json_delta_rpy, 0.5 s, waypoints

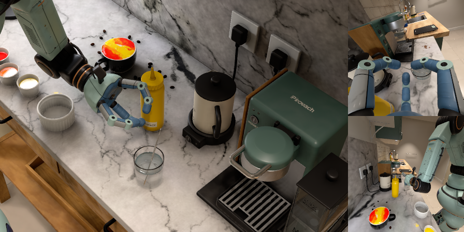R 369 256 142, 82 -54 -21, -51 -50 -70, 24, tips 0 -21 133, 17 10 133, -17 10 133. Camera 432 -558 1035, 0 68 -73, 100 2 3

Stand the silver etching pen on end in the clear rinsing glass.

{"arm": {"position": {"x": -25.0, "y": 14.2, "z": 29.8}, "rotation": {"roll": -0.1, "pitch": 0.0, "yaw": -0.2}, "grip": 0.31, "thumb": {"thumb_x": 0.0, "thumb_y": -9.4, "thumb_z": 0.4}, "index": {"index_x": 8.9, "index_y": 4.8, "index_z": 0.1}, "middle": {"middle_x": -8.9, "middle_y": 4.8, "middle_z": 0.0}}}
